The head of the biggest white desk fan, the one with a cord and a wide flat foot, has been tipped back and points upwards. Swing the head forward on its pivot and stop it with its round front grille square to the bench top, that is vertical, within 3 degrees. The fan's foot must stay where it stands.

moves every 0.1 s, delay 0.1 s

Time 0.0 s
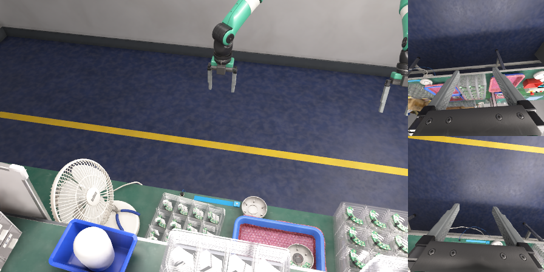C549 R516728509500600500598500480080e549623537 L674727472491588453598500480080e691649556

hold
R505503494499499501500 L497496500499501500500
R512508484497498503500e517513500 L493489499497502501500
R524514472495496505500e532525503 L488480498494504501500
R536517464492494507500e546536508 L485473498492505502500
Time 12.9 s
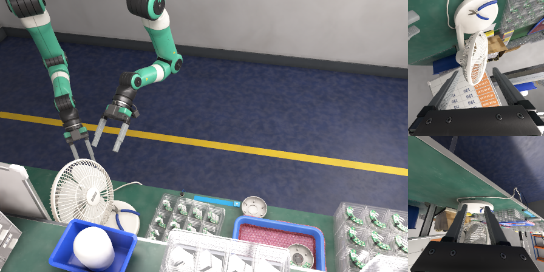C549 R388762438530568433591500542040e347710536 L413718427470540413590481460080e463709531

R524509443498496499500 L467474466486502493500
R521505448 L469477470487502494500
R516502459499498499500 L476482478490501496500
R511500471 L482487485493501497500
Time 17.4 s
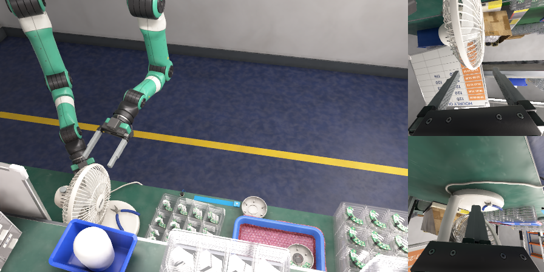C549 R399767412535564432589500546000e357711509 L415710411463517409593503463080e456711525

R473466551493500496540 L517492541
R477474544493500496540 L512494528
R483481533495500497540 L507496517
R491489519497500498532
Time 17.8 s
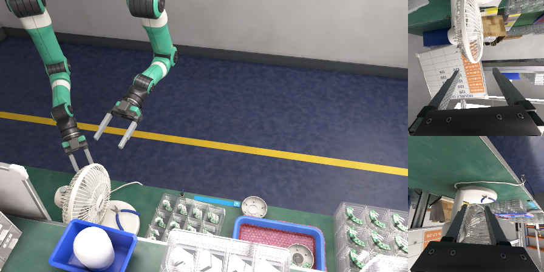C549 R389755430538558428589500546055e349710534 L421707427462517409593503462080e459706542

R496495508 L501500502
R499499503499500500500
hold
R500500500
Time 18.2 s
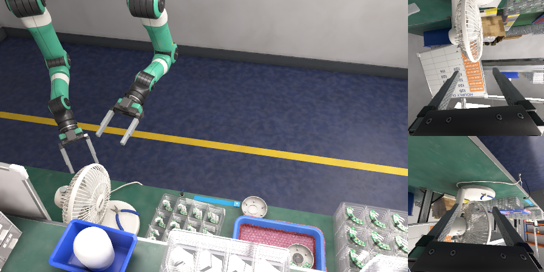C549 R388753433538556427589500546080e349710537 L422706428463517409593503463080e460706543

hold
hold
hold
hold
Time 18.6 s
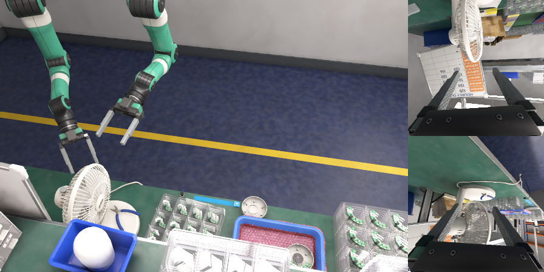C549 R388753433538556426589500546080e349710537 L422706428463517409593503463080e460706543

hold
hold
hold
hold
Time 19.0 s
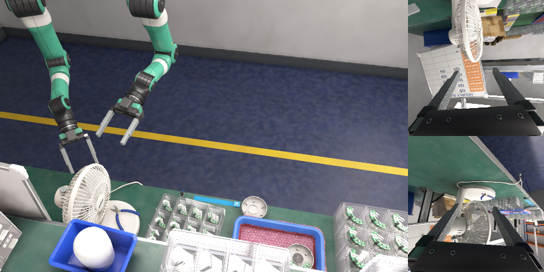C549 R388753433538556426589500546080e349710537 L422706428463517409593503463080e460706543

done
